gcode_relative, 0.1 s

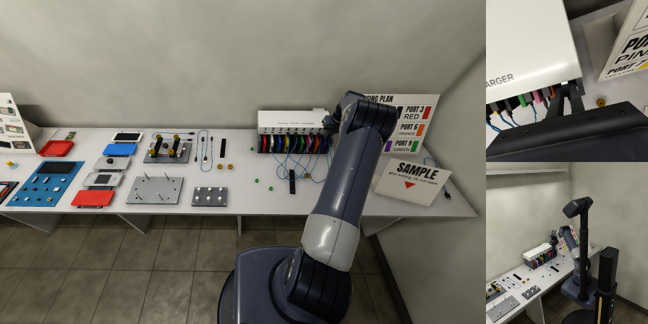R 682 -262 900, 21 -1 -98, -2 -100 1, 15. Base. Head 0 52. Camera 17 152 1541, 61 0 -79, 0 -100 0

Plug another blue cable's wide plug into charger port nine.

G91 G1 X2.7 Y-0.2 Z0.5 A0.0 B0.0 C0.0 S0.0
